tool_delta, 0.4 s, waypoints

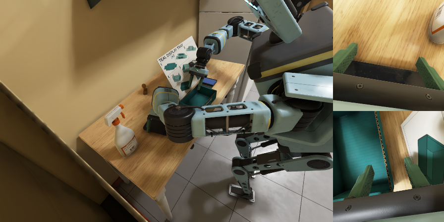R 112 586 814, -33 87 -38, -76 0 65, 57. L -118 618 479, -24 80 -55, -92 0 39, 110. Base. Camera 658, -8 69 72, 99 12 0

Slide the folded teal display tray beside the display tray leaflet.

R518479422500491500533 L559467436500477500500 B500500500
